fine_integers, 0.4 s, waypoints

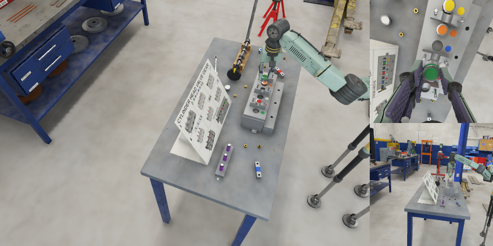R 689 279 229, 0 0 -100, -87 -50 0, 29. Base. Camera 407 1252 1107, 38 -47 -80, -80 -60 -3
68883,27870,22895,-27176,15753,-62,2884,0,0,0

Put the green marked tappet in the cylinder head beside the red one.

64684,39622,21122,-27147,15733,-3,1930,-3,5,0
